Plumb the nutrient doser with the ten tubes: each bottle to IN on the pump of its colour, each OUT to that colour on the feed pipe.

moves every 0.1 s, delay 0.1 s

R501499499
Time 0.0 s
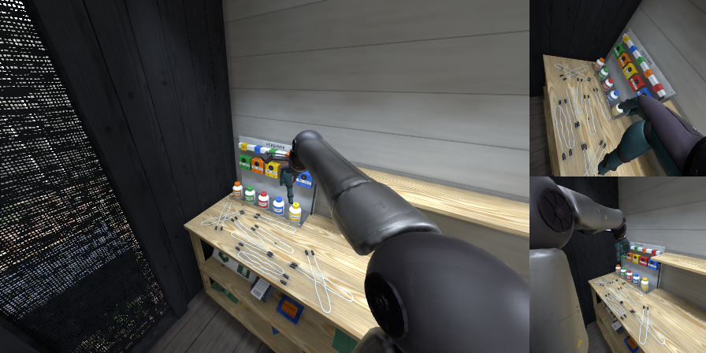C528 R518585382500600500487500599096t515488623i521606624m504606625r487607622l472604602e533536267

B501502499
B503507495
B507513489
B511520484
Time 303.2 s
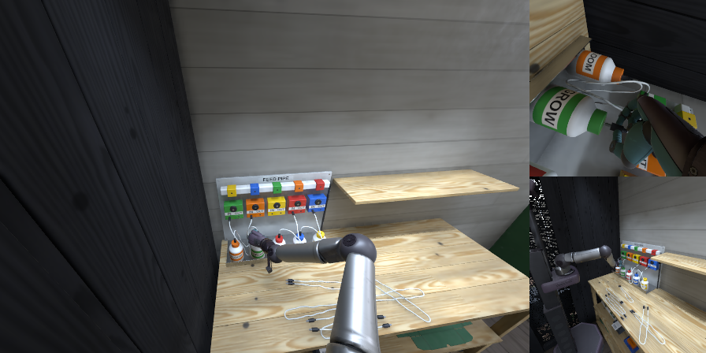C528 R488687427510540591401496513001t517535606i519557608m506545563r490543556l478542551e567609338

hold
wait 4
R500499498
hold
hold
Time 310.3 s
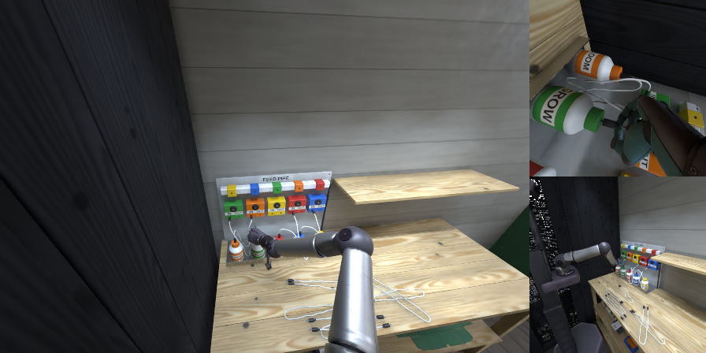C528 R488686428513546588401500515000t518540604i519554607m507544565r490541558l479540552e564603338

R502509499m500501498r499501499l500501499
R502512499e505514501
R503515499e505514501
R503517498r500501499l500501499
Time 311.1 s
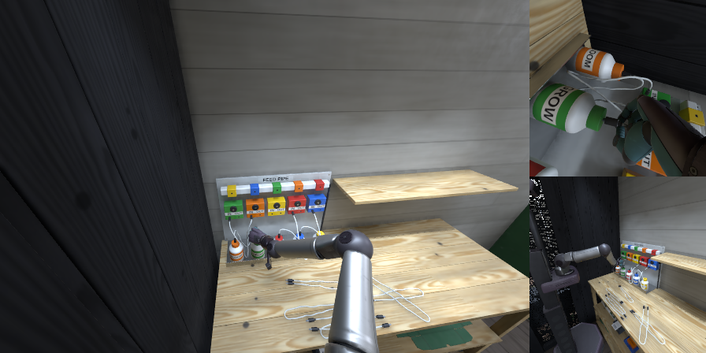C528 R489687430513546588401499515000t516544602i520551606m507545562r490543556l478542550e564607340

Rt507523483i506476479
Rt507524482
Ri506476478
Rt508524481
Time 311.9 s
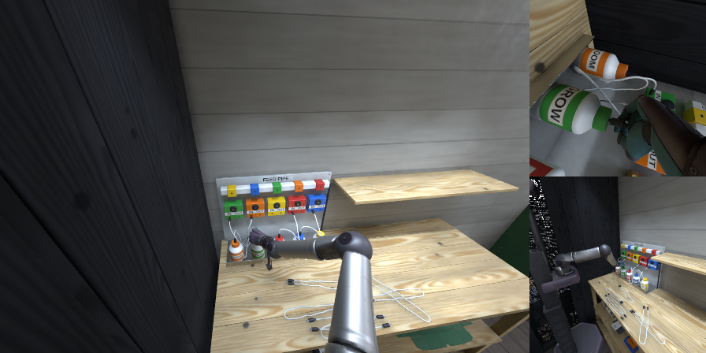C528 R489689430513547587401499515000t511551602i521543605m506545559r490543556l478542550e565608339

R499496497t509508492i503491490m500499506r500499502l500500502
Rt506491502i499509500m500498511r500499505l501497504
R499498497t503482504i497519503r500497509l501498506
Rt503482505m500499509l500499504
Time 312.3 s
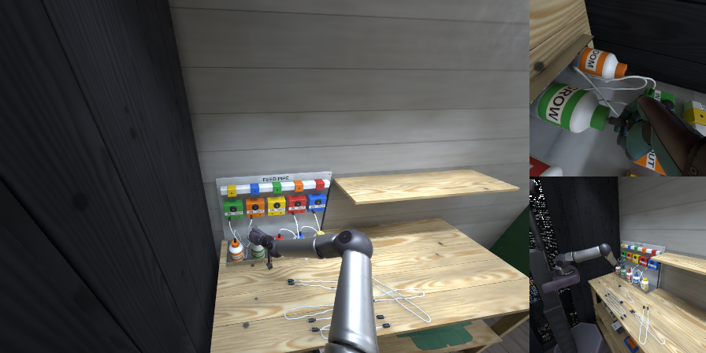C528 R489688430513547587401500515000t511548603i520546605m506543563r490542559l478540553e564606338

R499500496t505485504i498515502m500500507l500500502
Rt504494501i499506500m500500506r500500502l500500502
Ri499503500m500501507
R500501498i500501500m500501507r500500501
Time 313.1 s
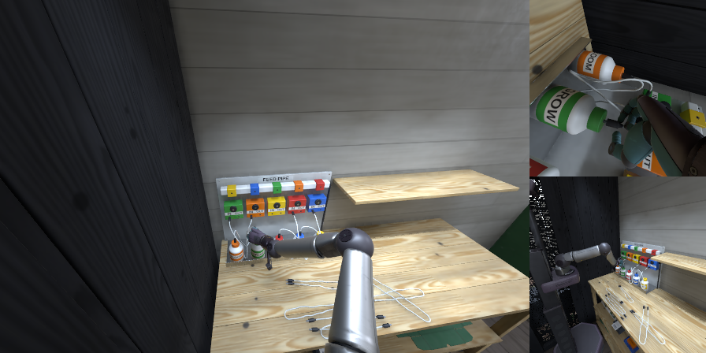C528 R488687428513547587401500514007t517532606i518565608m506544579r490540566l479540558e564604338

Rm500500497
R500499499
Rt500501500i500498500m500499496
Rt500504500i500495500
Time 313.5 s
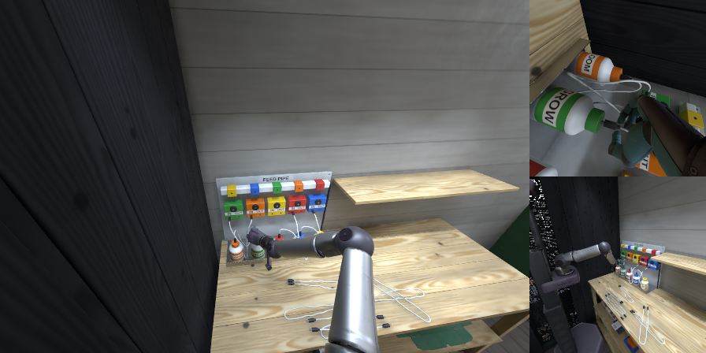C528 R488686427513547587401500514006t517532606i518563608m506544576r490540566l478539559e564602338

hold
Ri500495500
Ri501495500
Rt500498499i500498499
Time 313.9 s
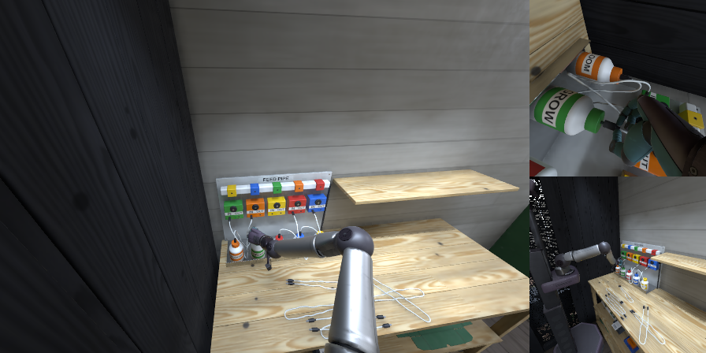C528 R488686427513547587401500514001t517535607i518559608m506543574r490540566l478539559e564602338

Rt502510493i503488492m500500498r500500498l501501499
Rt504521485i505480484m500500497r500500497l501500497
Rt505528480i505476479m500500497
Rm500500497r500500497l501500497
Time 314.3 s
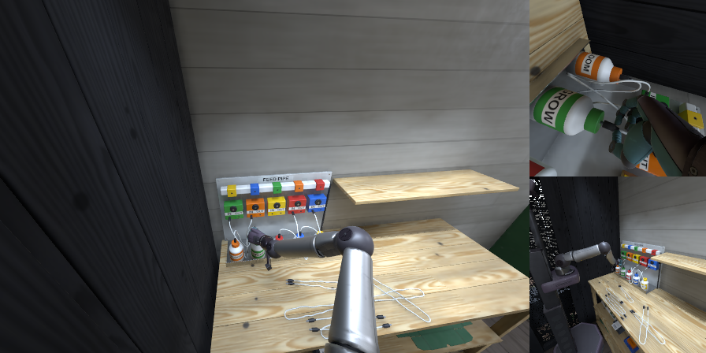C528 R488686427513547587401500514001t517534606i521557608m506543572r490540564l479539557e564602338

Rt505529478i505474479m500500497r500500497l501501497
Rm500500497
Rm500500497r500500497l500500498
Rm500500497l500500498
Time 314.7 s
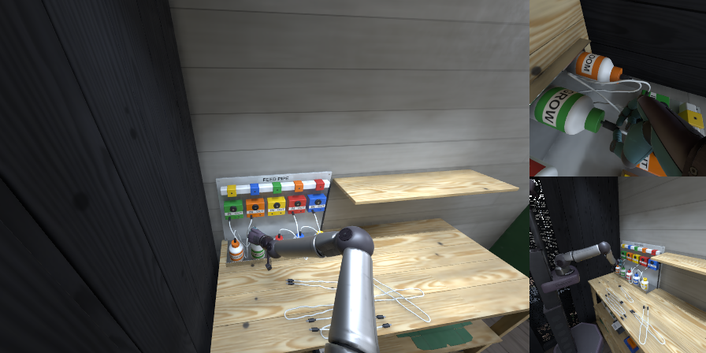C528 R488686427513547587401500514000t517535607i518558608m506544569r490540561l479540554e564602338

Rm500500497r500501497l500500498
hold
Rm500500497r500501498l500501499
Rt503520487i504481487m500500499
Rt501505498i501495498m500500501r500500501l500500501
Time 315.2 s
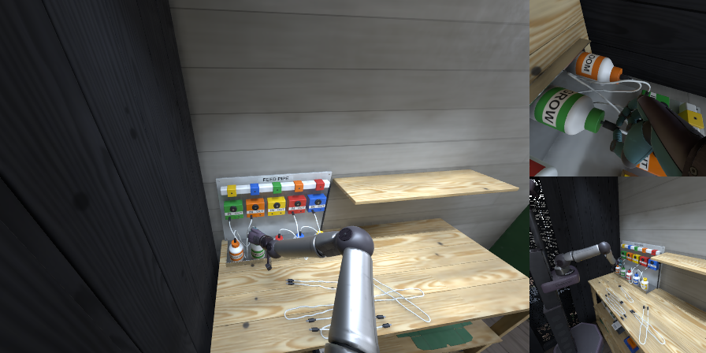C528 R488686427513547587401500514000t517536607i518558609m506544564r490541558l479540552e564602338

Rt500498500i500501500l500499501
Rt500496500i500504500
Rt500495500i499506500
Ri499505500m500500502r500499501l500500501
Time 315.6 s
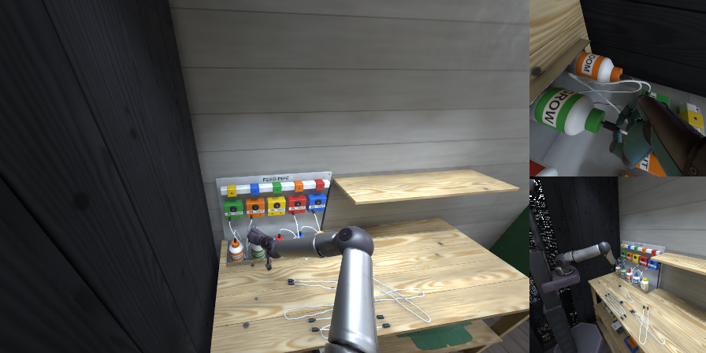C528 R488686427513547587401500514003t517533607i518559609m506544566r490541559l478540553e564602338

Rt501499500i500502500m500500505r500500502l501499502
Ri500500499m500500506r500500502l501499505
Rm500500506r499501504
R500499500l500500503
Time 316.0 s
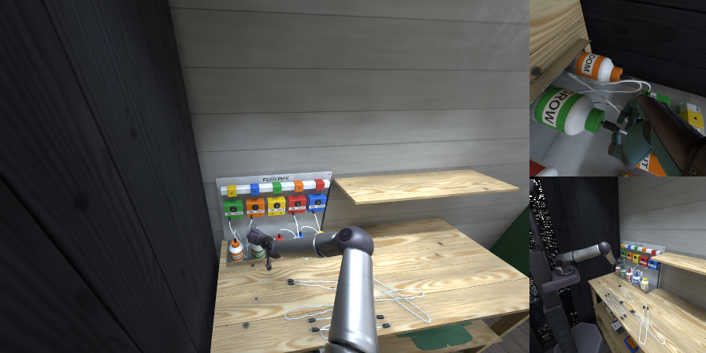C528 R488686427513547587401500514007t517531607i518563608m506543571r491541561l479539556e564602338

R501499501r500501503l500501503
Rm500500501r500500502l500500501
R501499501r500500502l500500501
hold
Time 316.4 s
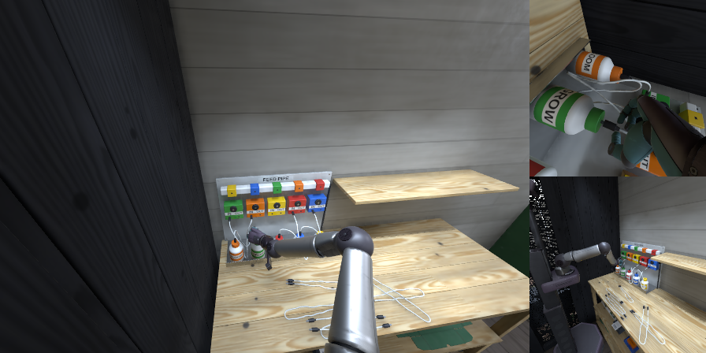C528 R488686428513547587401500514007t517531607i518563608m506543574r490541564l479539559e564603338

Rt500505499i500495500r500499502
Rr500499501
Ri501495500
Rt500502500i501495500
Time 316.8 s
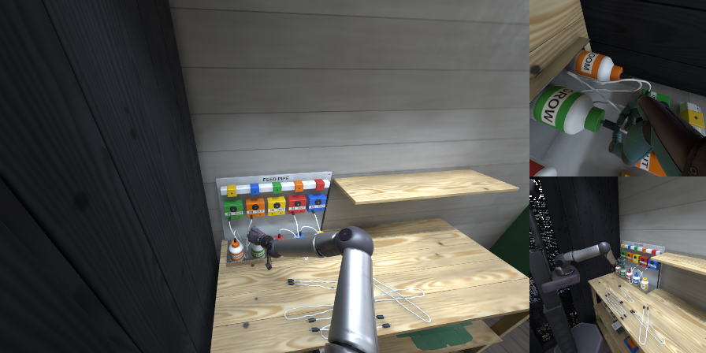C528 R488686428513547587401500514001t517535606i518559608m506543574r490540566l478539559e564603338

Ri501495500
Rt501502498i501494497r500500499
Rt502513491i503486490m500500498r500500497l501501498
Rt503522484i505480483m500500497
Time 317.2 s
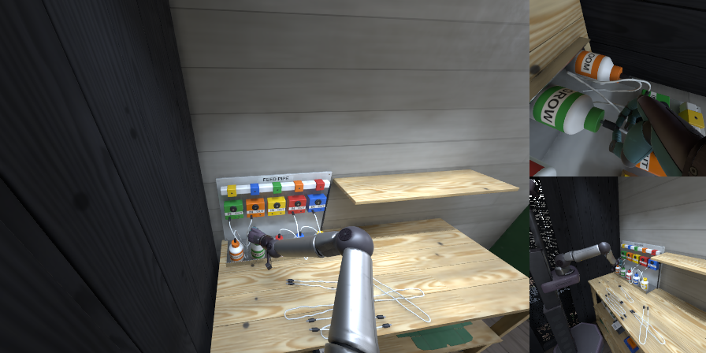C528 R488686428513547587401500514000t518535607i519556608m506543574r490540566l478539559e564603338

Rt504525482i506478482m500500497r500500497l501501497
Rt504527481i506476481m500500497r500500497
Rt504526481m500500497l500500498
Rt503520487i505480486m500500497r500500497l500500498
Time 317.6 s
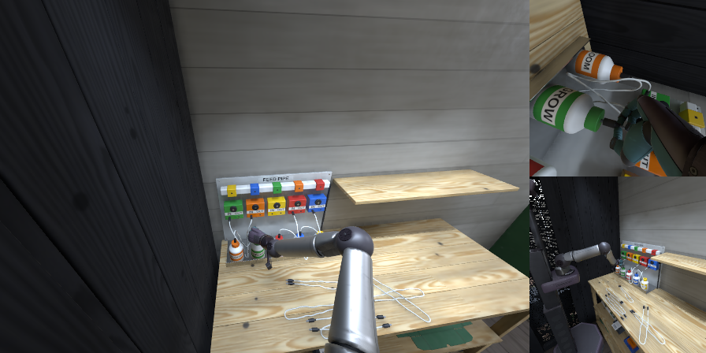C528 R488686428513547587401500514000t519539604i519553605m506543570r490540562l479540556e564603338

Rt503523485i505478484m500500497l500500498
Rt503524483i505477483m500500497r500501497l500501498
R500500498i506477482m500500497r500501497l500501498
Ri506476481m500500497l500501498
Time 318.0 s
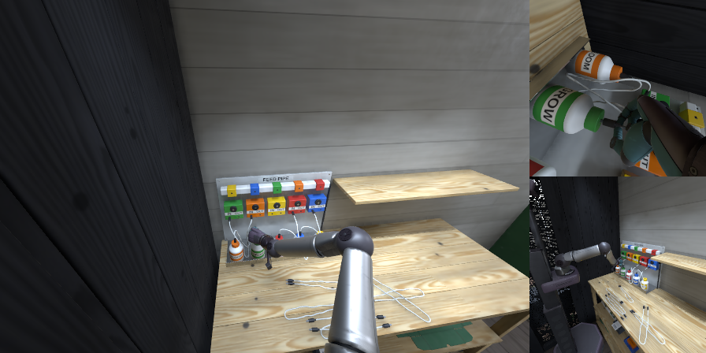C528 R488686428513547587401500514000t519540604i519553606m506544566r490541559l478540553e564603338

R500502499r500501498l500501498
R501504499m500501498
R501507499r500501499e503510501
R502509499r499501499
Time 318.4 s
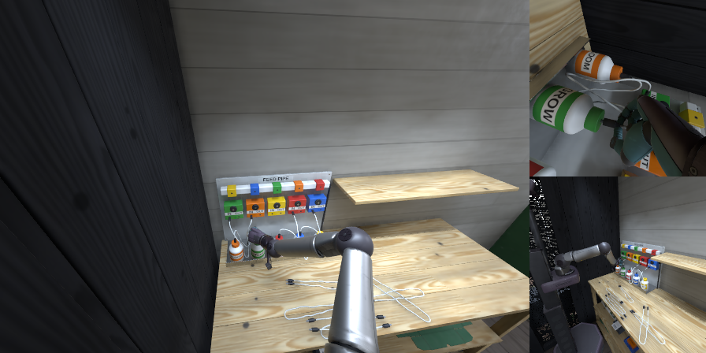C528 R488686428513547588401500514000t519540604i519553606m506544563r490542557l478542551e564603338

R503512499i506476482
R503515499r500501499
R503517498
R503520498
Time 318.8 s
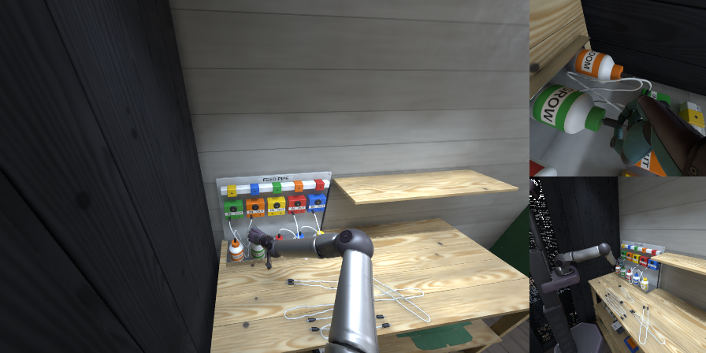C528 R488686430513546588401499515000t519541603i519553605m506545563r490543556l478542551e564605339

R503523497
R503525497t503523485i505476484
R503525497
hold
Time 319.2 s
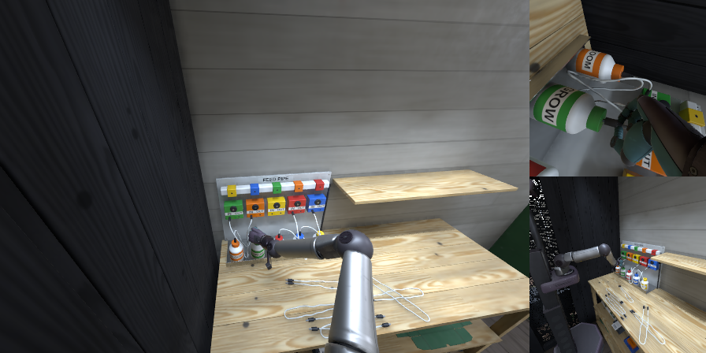C528 R488687430513546588401499515000t518541602i519554604m506545563r490543556l478542551e564607340

hold
Rt506521483i506476481
Rt507525479i507475477
hold
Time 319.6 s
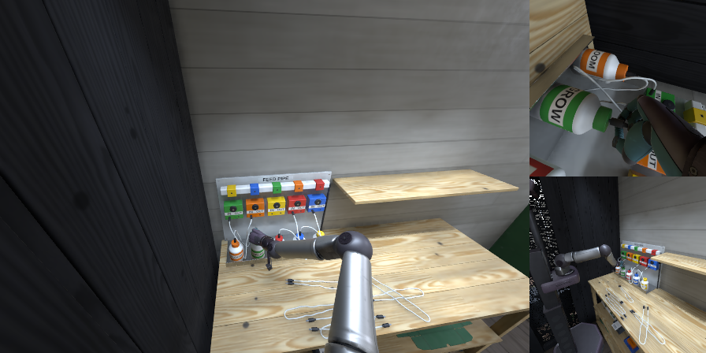C528 R489689430513547587401499515000t516542605i519550607m506545560r490543556l478542551e564608339

hold
R500505497t507526478i507475476
R499498499t507525478
R499496500t505518486i504482484m500499505r500499502l500499501
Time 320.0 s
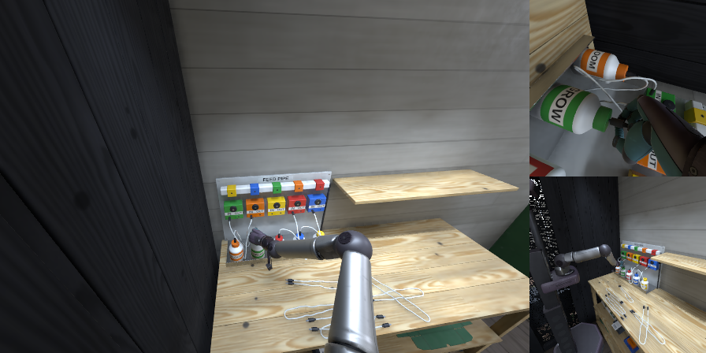C528 R489689430513548587401500515000t516543606i519551608m506545561r490543556l478542551e564608339

Rt503503496i501497495m500497506r500498506l501498505
Rt502491501i499510500m500499511r500497507
Rt502489501i499511500m500500508r500499507l501498507
Ri499510500m500501508
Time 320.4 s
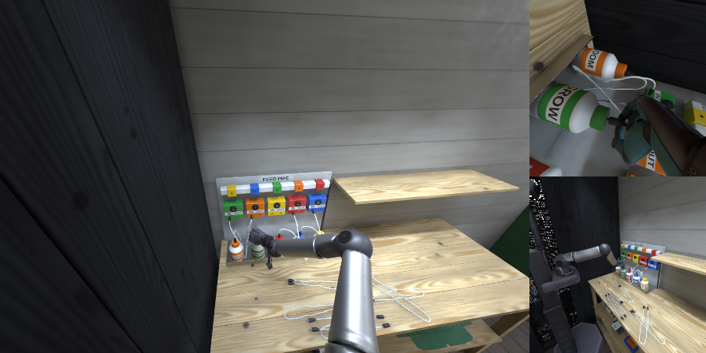C528 R489688430513547587401500515000t517540605i519556608m506543567r490540562l479540556e564606339

Ri499505500m500501505r500501503
Ri499502499m500501508r500500502
R499501498m500501507
R498497495m500501506
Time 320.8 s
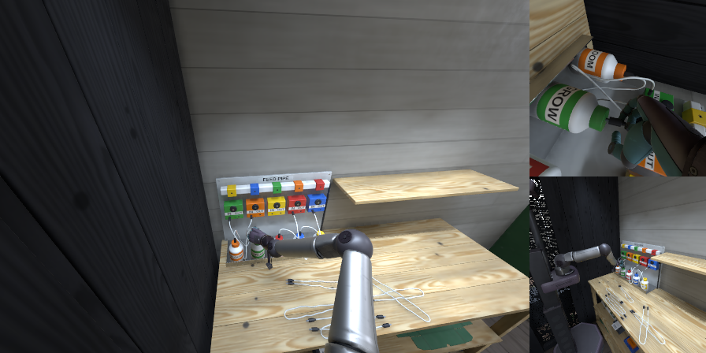C528 R489688430513547587401500514007t518532606i517565608m507543575r490540566l479539559e564606339

R497492491m499502504
R497492491i501497499
Rm499501502
Rm500500499
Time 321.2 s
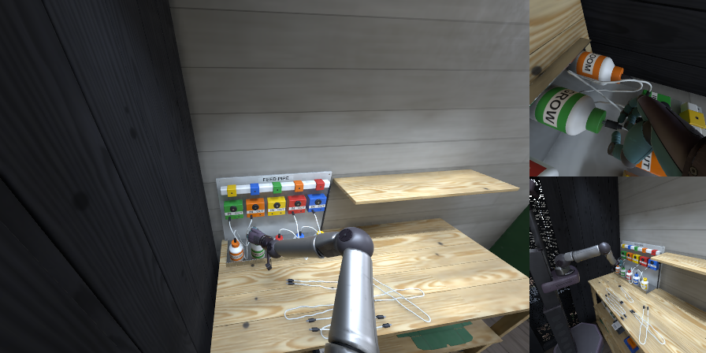C528 R488686428513547587401500514008t518532606i518564607m506545578r490540566l479539559e564603338

hold
Rm500499498
Rt500504500i500496501m500499497
hold
Ri500495500
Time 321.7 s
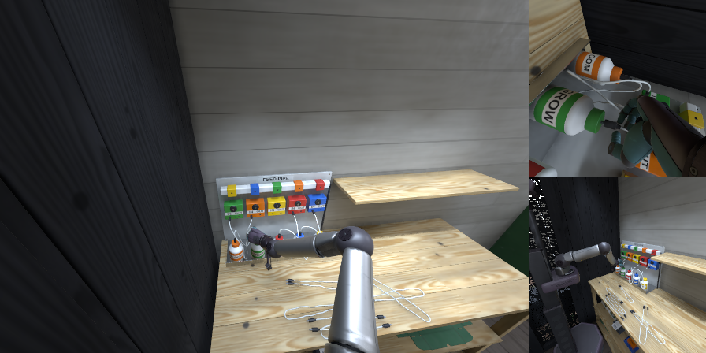C528 R488686427513547587401500514006t518532606i518562607m506544576r490540566l479539559e564603338

Ri500495500
Rt500502500i501494500
Rt500497500i500499500
Rt501507495i502491494m500500498r500500499l500501499
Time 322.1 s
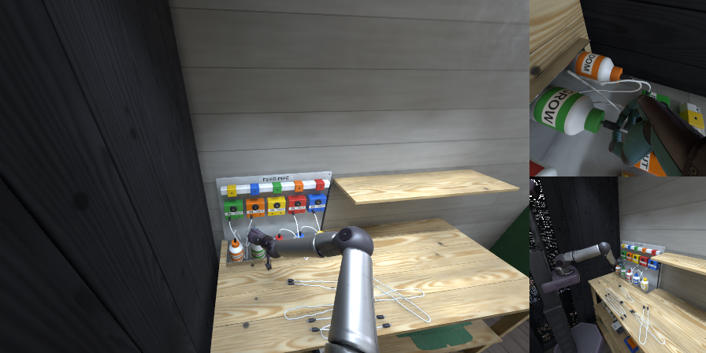C528 R488686427513547587401500514000t518535607i518558609m506543574r490540566l479539559e564603338

Rt502517488i504484487m500500497r500500497l500500498
Rt502521487i504481486m500500497l501500497
Rt502518490i504483489m500500497r500500497l501501497
Rt501513493i502487493m500500497r500500497l501501497
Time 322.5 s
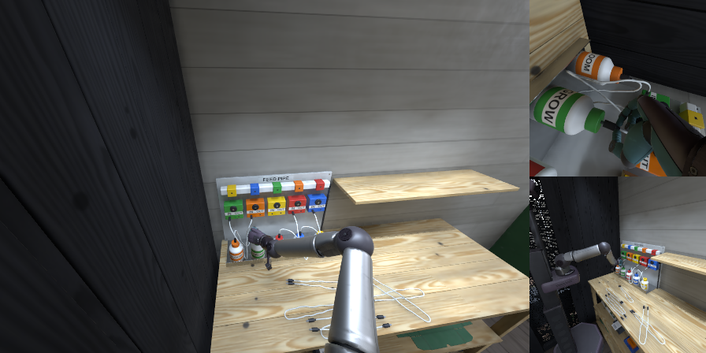C528 R488686427513547587401500514000t518536606i519555607m506543572r491540564l479539558e564603338

Rt502513492i503487492m500500497
Rt502516490i503484490m500500497r499500497l500500498
Rt502520487i503481487m500500497r499500497l500500498
Rt503522485i504479485m500500497l500500498
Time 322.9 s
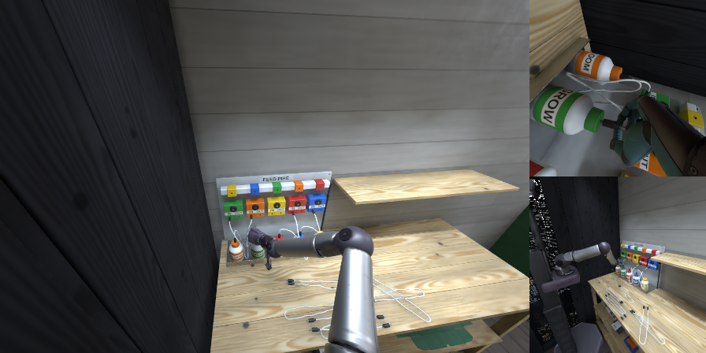C528 R488686428513547587401500514000t518539605i519553606m506543568r490540561l479540555e564603338

Rt504524482i506477482m500500497r500501497l500501498
Rt504525481i506476481m500500497
R501502499m500501498l500501499
R501504499r500501499l500501499
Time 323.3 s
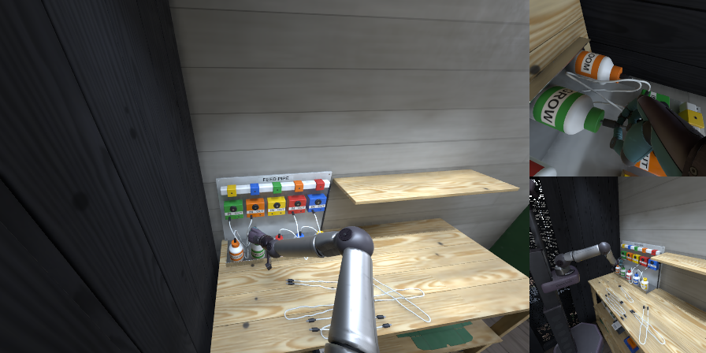C528 R488686428513547587401500514000t518540604i519553606m506543564r490541557l479541552e564603338

R502507500m500501499
R502510500r500501499
R503512500r500502499e503514502
R503515499t503524483i505476483e503515502
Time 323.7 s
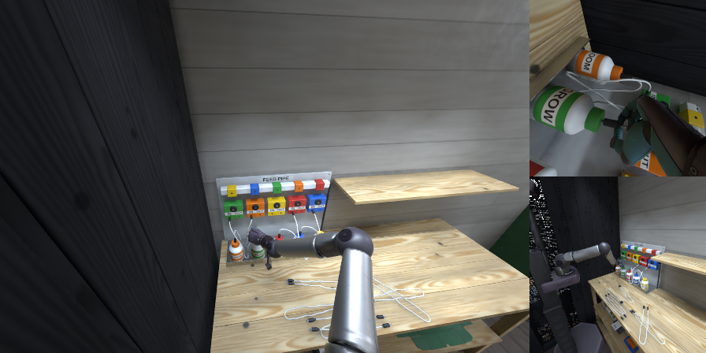C528 R488686429513546588401500514000t519540603i519553605m506545563r490542556l478542551e564604339

R503518498e503515502
R503520498t503523484e503516502
R503523498
R504526498
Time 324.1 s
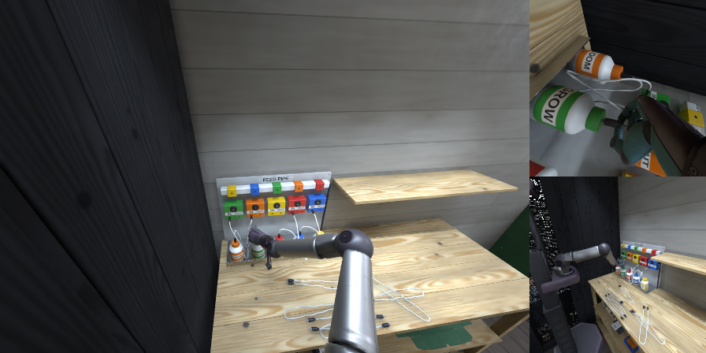C528 R488686430513546588401499515000t519541603i519553604m506545563r490543556l478542551e564606340

hold
Ri505476485
Rt505521486
Rt506524480i506476479
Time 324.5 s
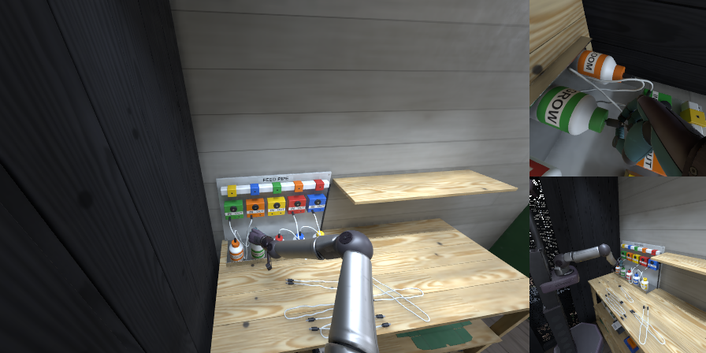C528 R489690430513547587401499515000t516543604i519551606m506545560r490543556l478542551e565608340

Rt506526479i506476477
hold
R500513497t507526478i507475476
hold
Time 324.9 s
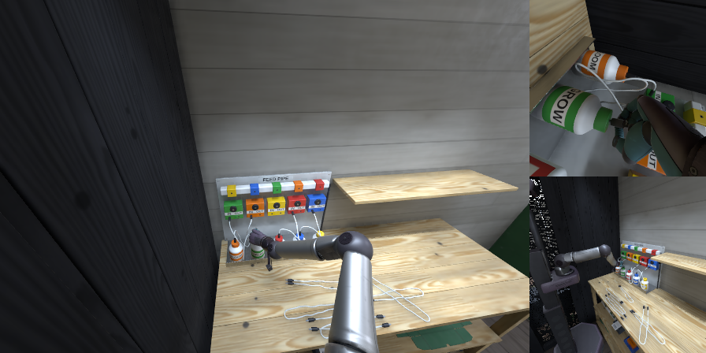C528 R489690430513547587401499515000t516543605i519550608m506545559r490543556l478542551e565608340

hold
hold
hold
hold
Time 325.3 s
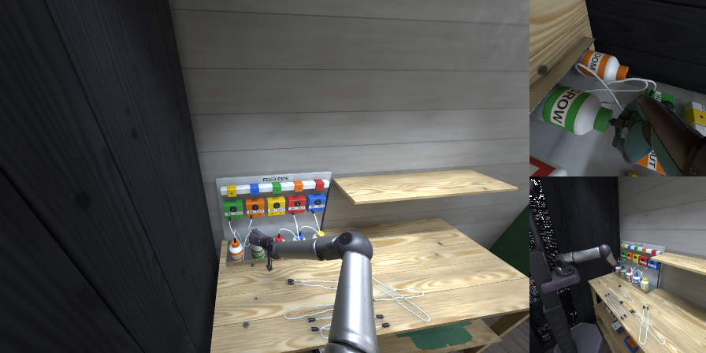C528 R489690430513547587401499515000t516543606i519550608m506545559r490543556l478542551e565608340

hold
hold
hold
hold
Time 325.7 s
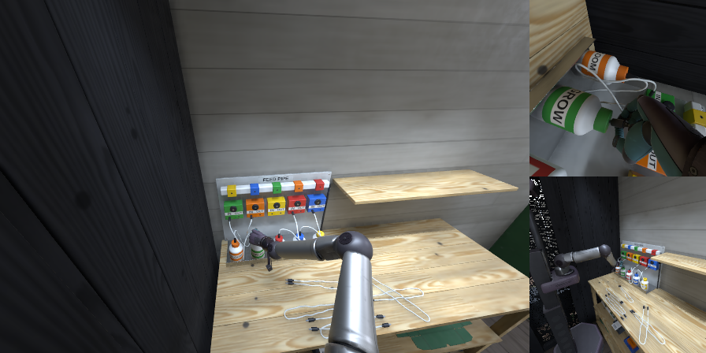C528 R489690429513547587401499515000t516543606i519550608m506545559r490543556l478542551e565608340

hold
hold
hold
hold
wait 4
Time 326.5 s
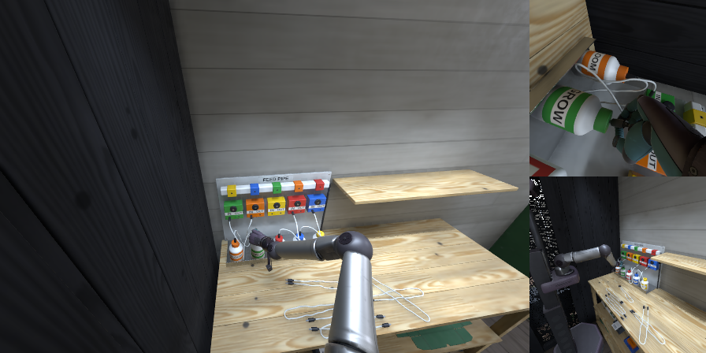C528 R489690429513547587401499515000t516543606i519550608m506545559r490543556l478542551e565608340

hold
hold
hold
hold
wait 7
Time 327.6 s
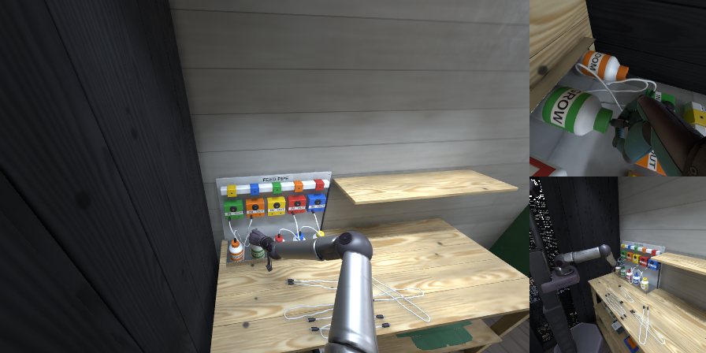C528 R489690429513547587401499515000t516543606i519550608m506545559r490543556l478542551e565608340

hold
hold
hold
Rm501500504
hold
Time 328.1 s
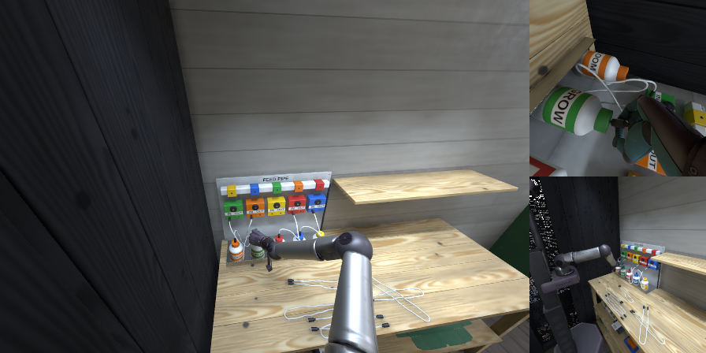C528 R489690429513547587401499515000t516543606i519550608m506545559r490543556l478542551e565608340

hold
hold
hold
hold
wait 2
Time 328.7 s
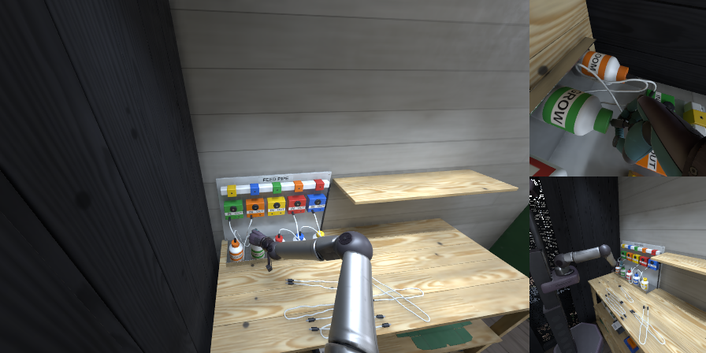C528 R489690429513547587401499515000t516543606i519551608m506545559r490543556l478542551e565608340

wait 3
R501510499
R501504500
R501497501i507475476m500500502
R500496501t506518486i505482484m500499506r500499502l500499501
Rt503503497i501498495m500498511r500499504l500499503
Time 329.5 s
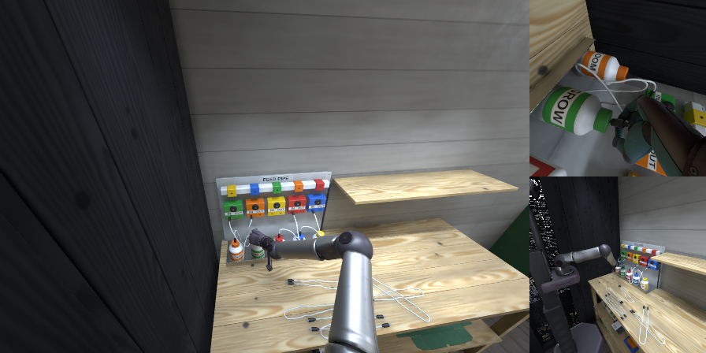C528 R489690429513548587401500514000t516543606i519551608m506545559r490543556l478542551e565607339

Rt502490501i499511500r500496507l501497506
Rt502488502i499512500r500498508l501498507
Ri498510501m500500506
Rt500494500i499506500m500500505
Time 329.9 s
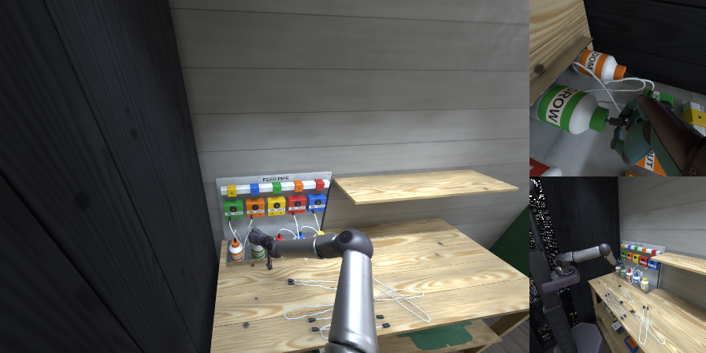C528 R489688429513547587401500514000t517537606i519559608m506543567r490540562l479539557e564606339

Ri500502500m500501506r500500502
R502503499m500501507l500500501
R500497496i500499500m500501508
R498492494m500501507
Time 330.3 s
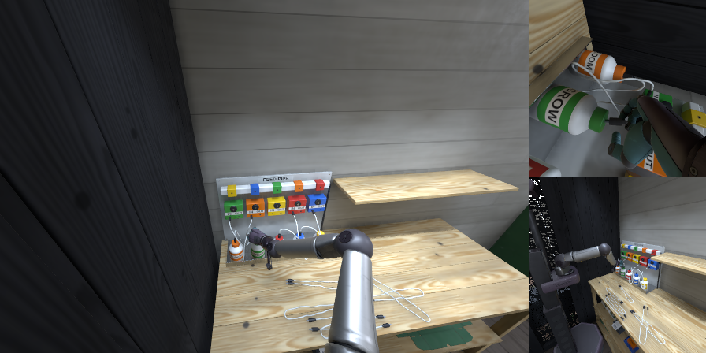C528 R489688429513547587401500514008t517531606i518564608m506544573r490540566l479539559e564606339

R498492494m500500505
Ri500498499
Ri500497499m499500503
Rm499501500
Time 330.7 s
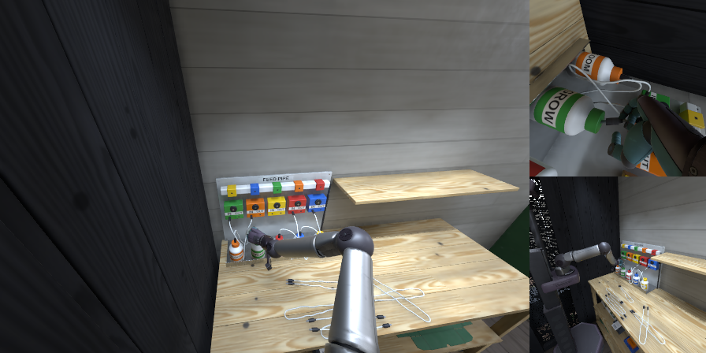C528 R488686427513547587401500514009t517531606i517565609m506544579r490540566l479539560e564603338

hold
Ri501496498m500501498
hold
hold
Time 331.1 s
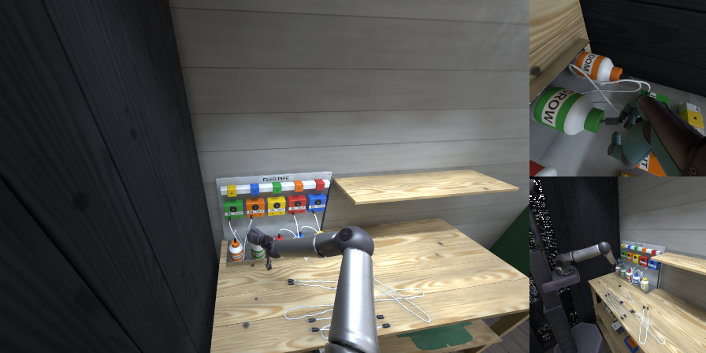C528 R488686427513547587401500514009t517531606i517564609m506544578r490540566l479539560e564602338

Ri500497498m500500499
Rm500500499
Rt500504501i500499500m500499498
Ri500500501
